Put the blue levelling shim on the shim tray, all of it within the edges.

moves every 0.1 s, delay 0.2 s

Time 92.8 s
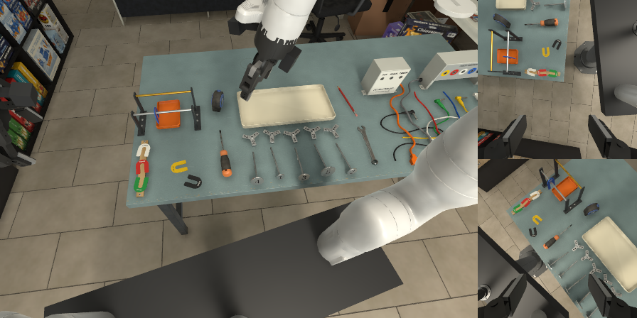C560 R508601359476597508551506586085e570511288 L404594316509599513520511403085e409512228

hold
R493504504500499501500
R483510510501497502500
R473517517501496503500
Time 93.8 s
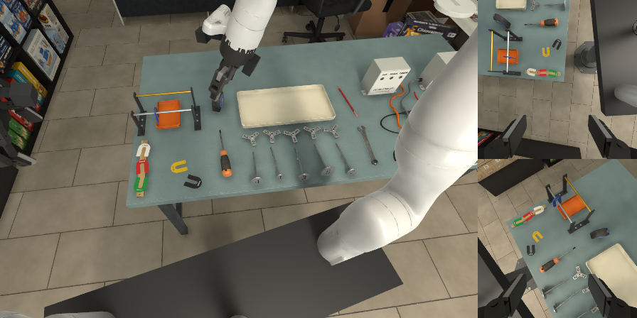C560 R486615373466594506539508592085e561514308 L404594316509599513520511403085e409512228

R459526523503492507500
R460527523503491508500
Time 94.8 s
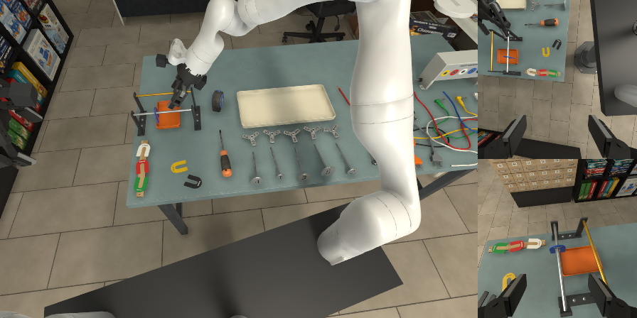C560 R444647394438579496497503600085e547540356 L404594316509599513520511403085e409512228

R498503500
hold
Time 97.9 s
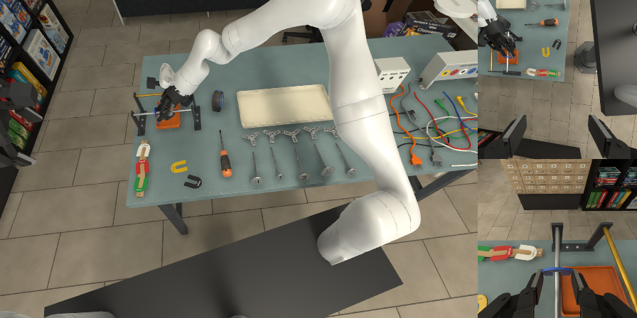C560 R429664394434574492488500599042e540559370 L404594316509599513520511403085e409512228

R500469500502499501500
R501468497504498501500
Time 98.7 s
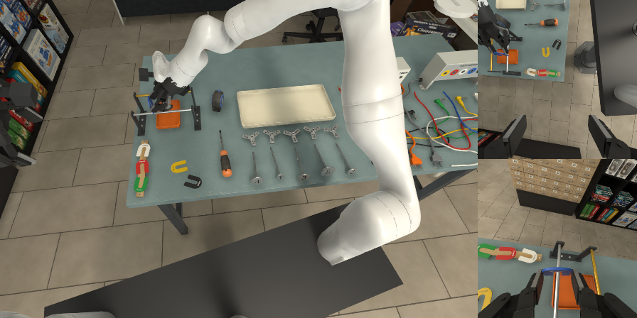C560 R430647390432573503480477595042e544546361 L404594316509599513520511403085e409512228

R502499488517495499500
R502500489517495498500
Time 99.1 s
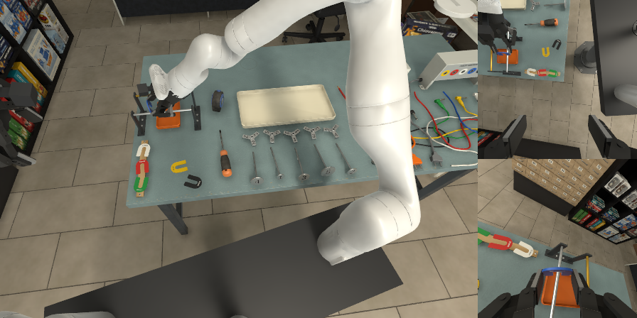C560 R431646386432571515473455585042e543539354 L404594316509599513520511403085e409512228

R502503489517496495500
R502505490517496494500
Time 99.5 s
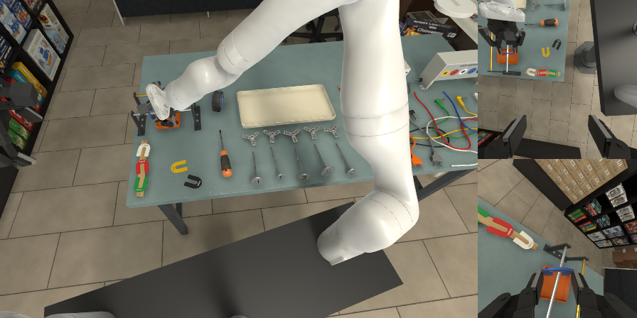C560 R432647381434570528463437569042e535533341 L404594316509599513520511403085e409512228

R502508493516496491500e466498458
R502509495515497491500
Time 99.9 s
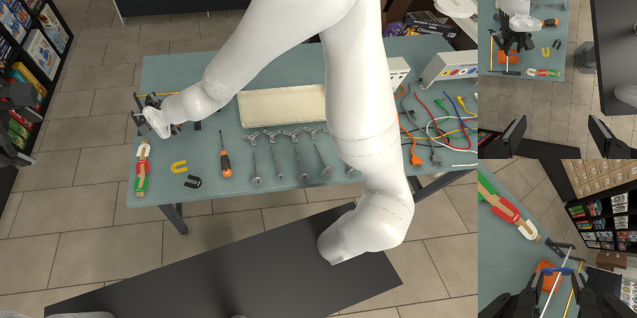C560 R433650377440568542449427545042e521530324 L404594316509599513520511403085e409512228

R501512499515497488500
R501513501514497488500
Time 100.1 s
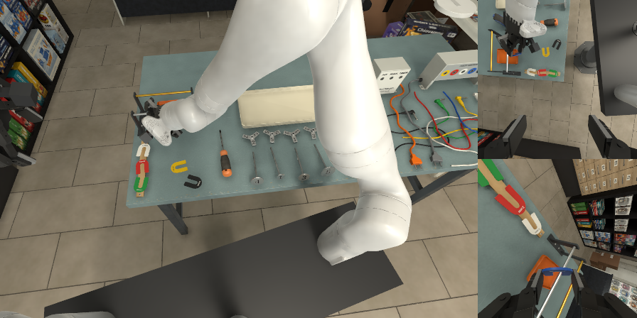C560 R433652376443567547444426538042e514531316 L404594316509599513520511403085e409512228

R499513503513497487500
R500513505513498486500
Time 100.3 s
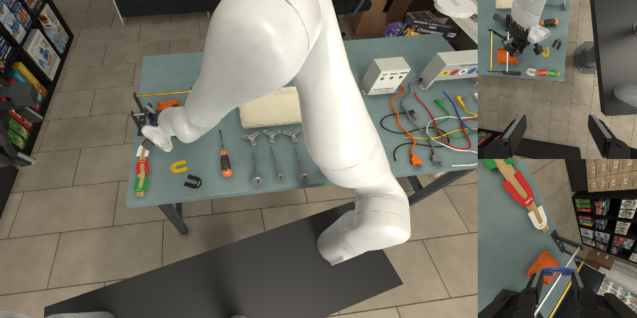C560 R433655376448567554435429525042e506534307 L404594316509599513520511403085e409512228

R499513505512497486500
R499513507512497486500
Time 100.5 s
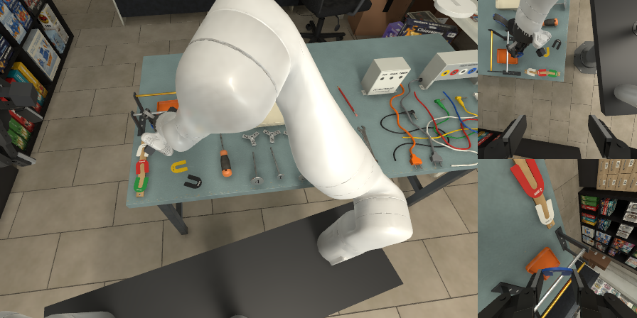C560 R434658377453566559427433517042e499538298 L404594316509599513520511403085e409512228

R500513510511497485500
R499512509510497485500
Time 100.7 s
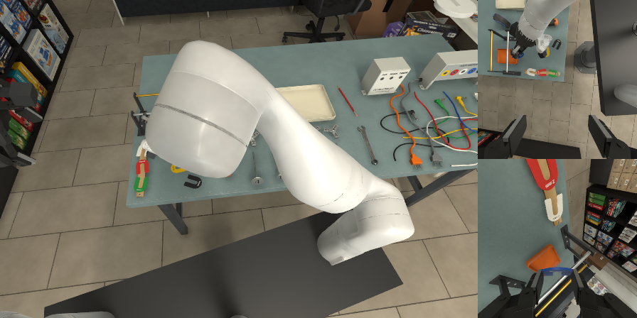C560 R433660379458565564420440509042e492544288 L404594316509599513520511403085e409512228

R499511510509498484500
R499511510509498484500
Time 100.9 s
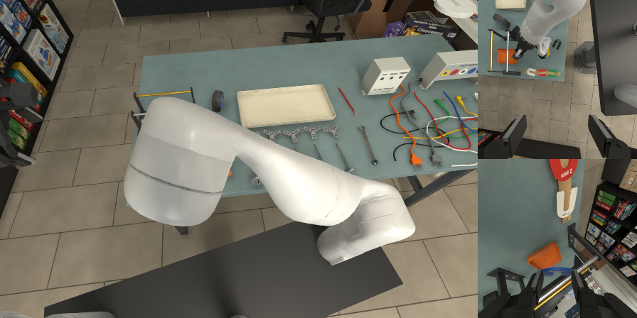C560 R433663380463564567415447503042e486552280 L404594316509599513520511403085e409512228

R499511511508497484500
R500512512507497483500
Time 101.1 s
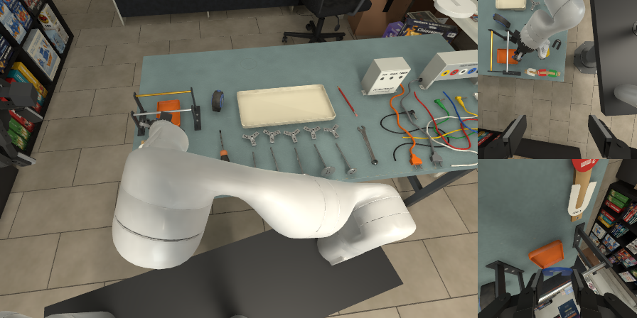C560 R433665383470563572408461497042e481560273 L404594316509599513520511403085e409512228

R499511513506497483500
R499510512506498483500
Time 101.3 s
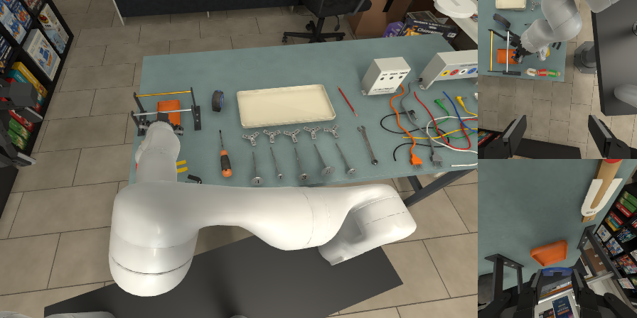C560 R433668386477562575404473493042e476570267 L404594316509599513520511403085e409512228

R500509511504499486500e489534495
R499507508503499489500
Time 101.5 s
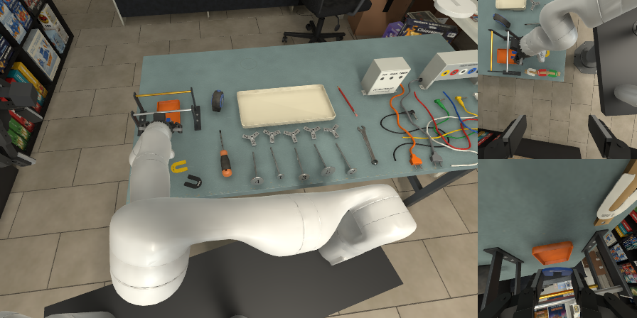C560 R433670388483561577402486490042e473578265 L404594316509599513520511403085e409512228

R500504506502499494500
hold
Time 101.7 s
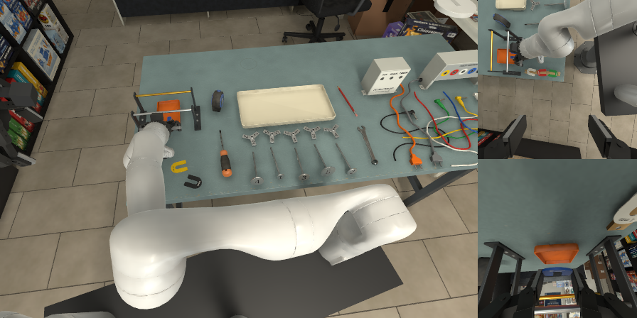C560 R433672391489561579401497488042e470586264 L404594316509599513520511403085e409512228

hold
hold
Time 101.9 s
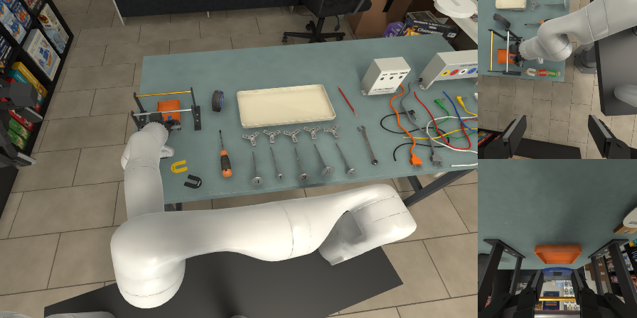C560 R433673391490560579401500488042e469589264 L404594316509599513520511403085e409512228

R499503506
R498506513
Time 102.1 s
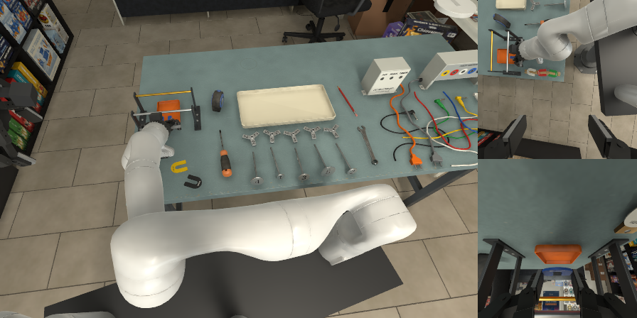C560 R433673392490560579401500488042e469589264 L404594316509599513520511403085e409512228

R498508517
R497508516
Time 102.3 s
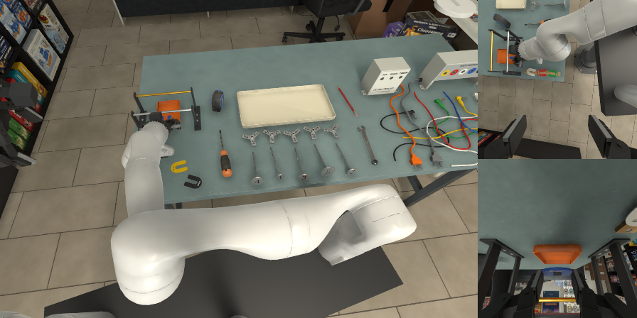C560 R432673393490560579401500488042e469590265 L404594316509599513520511403085e409512228

R497508515
R498508514
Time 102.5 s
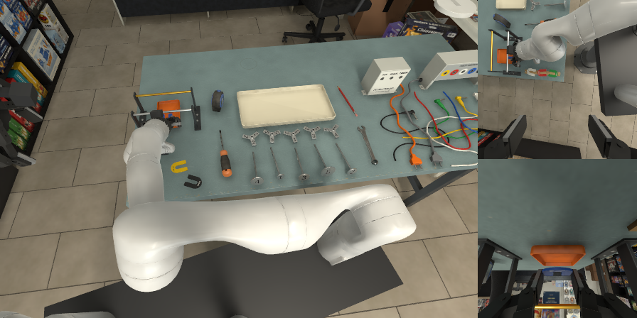C560 R432675397490560579401500488042e468591269 L404594316509599513520511403085e409512228

R498507511499500500500
R499508508498500500500
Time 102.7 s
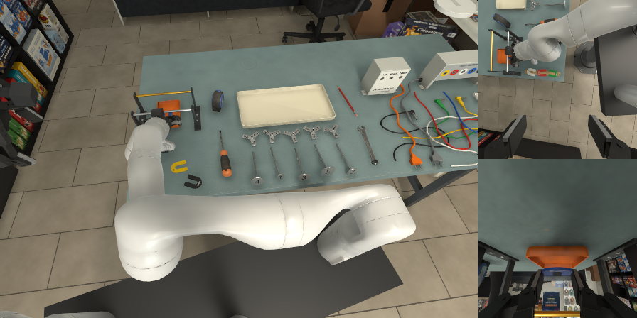C560 R431677401490560579401500488042e467593272 L404594316509599513520511403085e409512228

R500508506497500500500
R500508504497499500500
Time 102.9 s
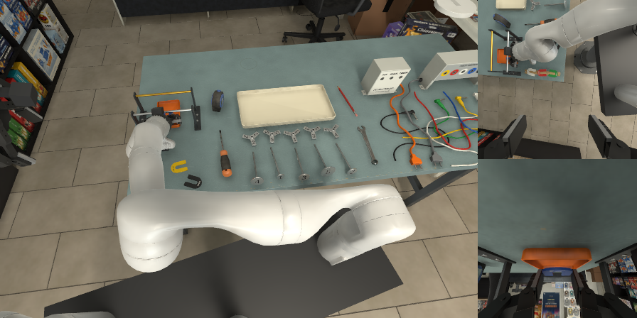C560 R431679403490561579401500488042e466594275 L404594316509599513520511403085e409512228

R499506501497499500500
R500505500497500500500
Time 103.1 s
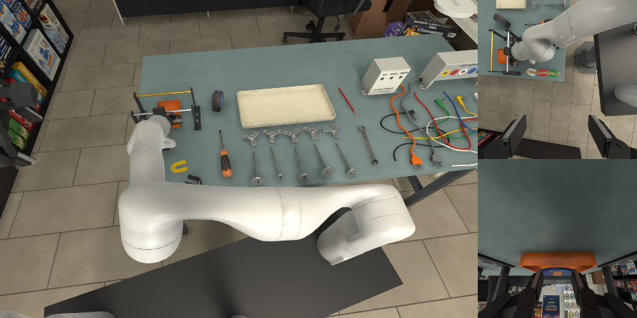C560 R431680404491562578401500488042e466593278 L404594316509599513520511403085e409512228

hold
hold
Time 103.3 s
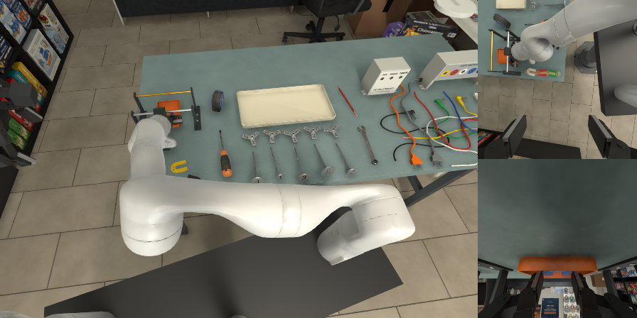C560 R431682404490564576401500487042e466592281 L404594316509599513520511403085e409512228

R500500500
hold
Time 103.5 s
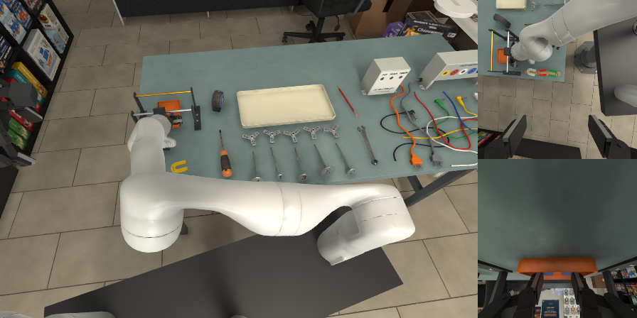C560 R431682404490565575401500488042e466591282 L404594316509599513520511403085e409512228

R500500500500500499510
R500500500500500499509
hold
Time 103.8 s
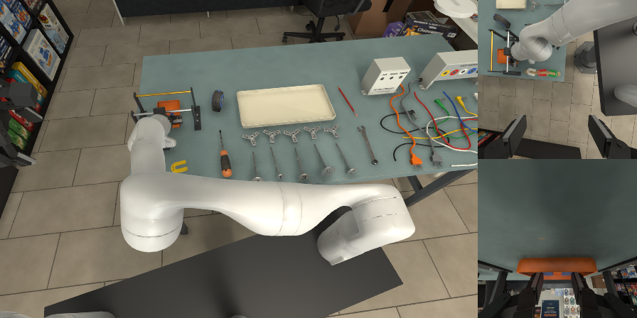C560 R431682404490565575401499488042e466591282 L404594316509599513520511403085e409512228

hold
hold
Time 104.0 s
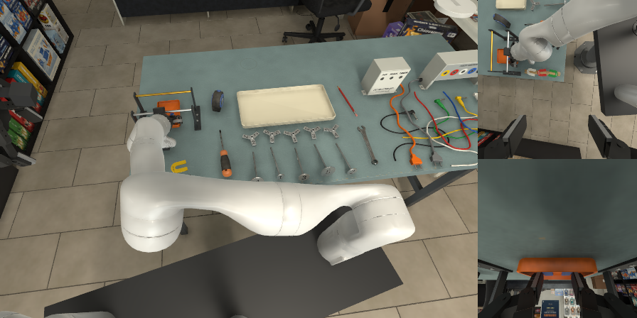C560 R431682404491565575401500488042e466591282 L404594316509599513520511403085e409512228

hold
R500500499
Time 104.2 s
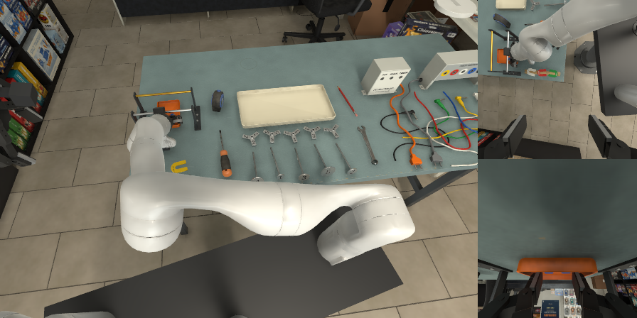C560 R431682404491565575401500488050e466591282 L404594316509599513520511403085e409512228

R500497495
R501492489
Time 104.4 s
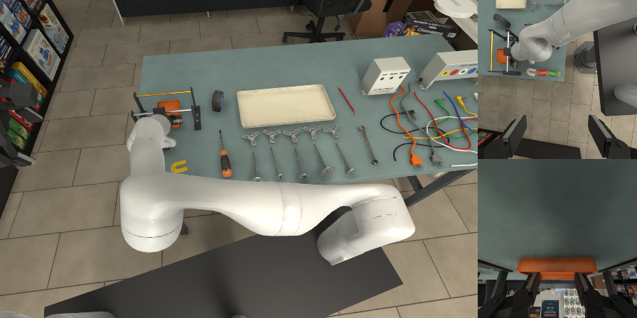C560 R431682404491565575401500488051e466591282 L404594316509599513520511403085e409512228

R501487483
R503486478500500500534
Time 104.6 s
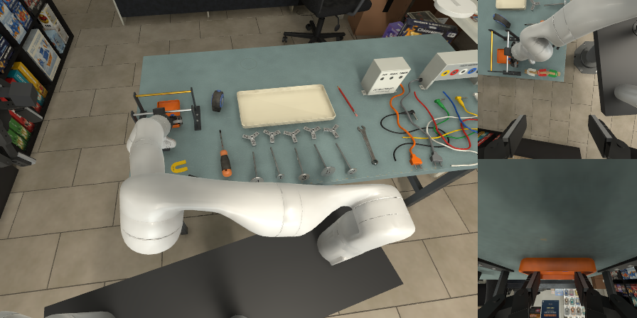C560 R431682403491565575401500487051e467591281 L404594316509599513520511403085e409512228

R504483472e507488470
R504479468
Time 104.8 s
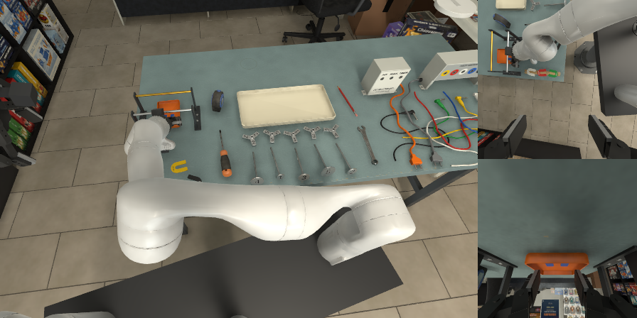C560 R431679398491565575401500487051e468588277 L404594316509599513520511403085e409512228

R504476468499501500500
R504474470498501499500
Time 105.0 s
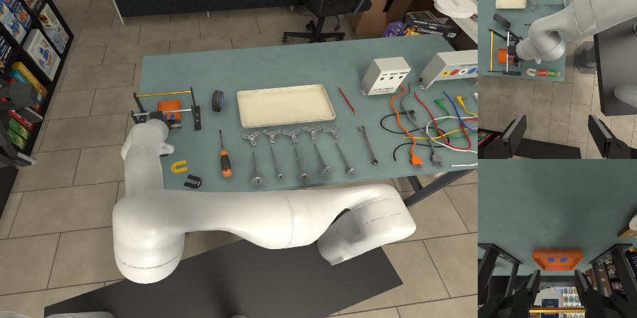C560 R432675394490565575401500487051e469585271 L404594316509599513520511403085e409512228

R504472473498501499500
R503472475498500500500
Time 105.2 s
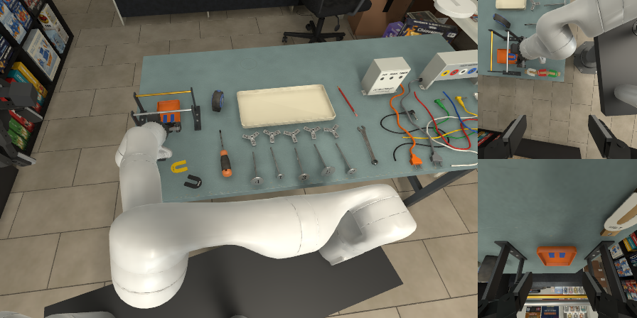C560 R433670386490565575401500487072e472581264 L404594316509599513520511403085e409512228

R503475481498500500500
R502480485
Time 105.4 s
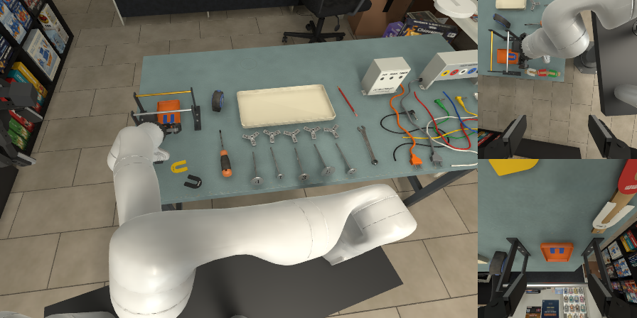C560 R434662378491567574401500487085e476575260 L404594316509599513520511403085e409512228

R501489492
R500496498500501499500
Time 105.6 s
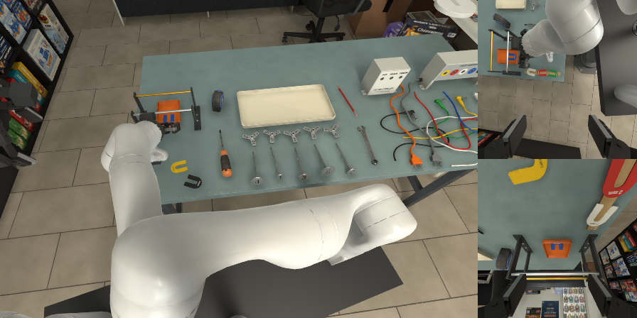C560 R434657374490568573401499487085e479569257 L404594316509599513520511403085e409512228

hold
hold
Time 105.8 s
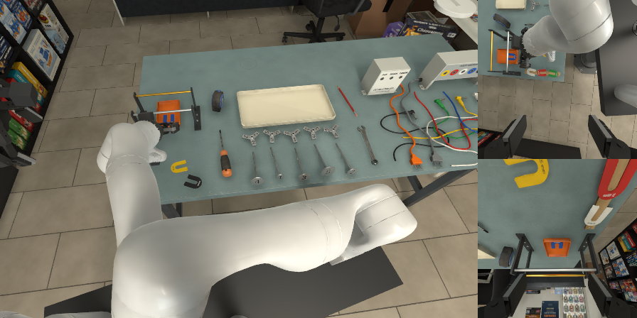C560 R435655373491568573401500487085e481567255 L404594316509599513520511403085e409512228

hold
hold
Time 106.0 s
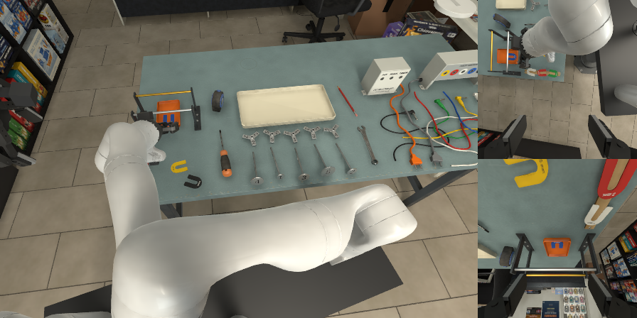C560 R434655373491568573401500488085e481568255 L404594316509599513520511403085e409512228

hold
hold
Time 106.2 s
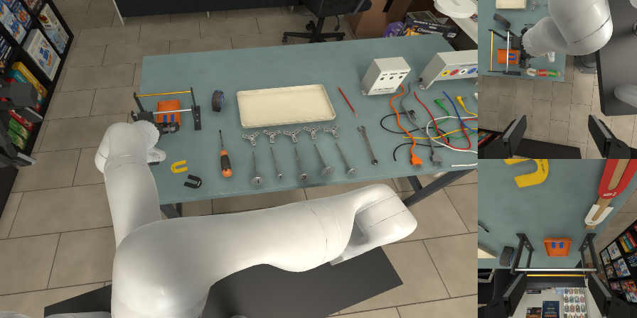C560 R434655373491568573401500488085e481568255 L404594316509599513520511403085e409512228

hold
hold
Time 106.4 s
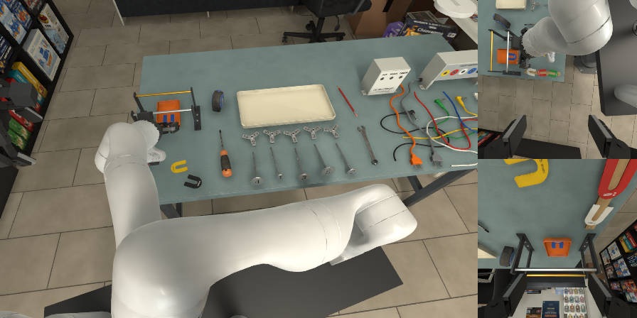C560 R434655373491568573401500488085e481568255 L404594316509599513520511403085e409512228

hold
hold
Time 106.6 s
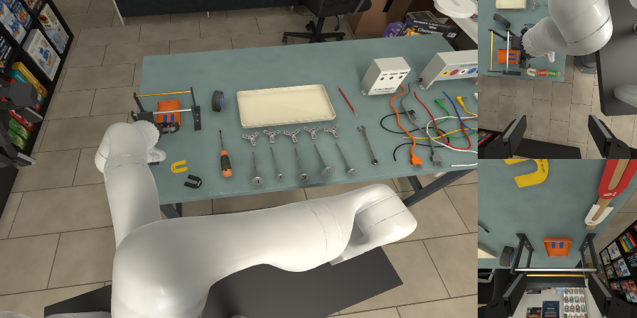C560 R434655373491568573401500488085e481568255 L404594316509599513520511403085e409512228

hold
hold
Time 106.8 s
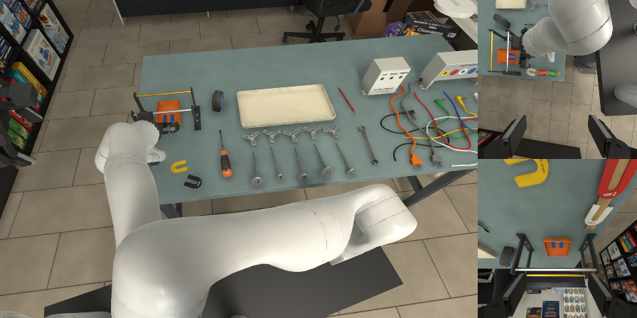C560 R434655373491568573401500488085e481568255 L404594316509599513520511403085e409512228

done
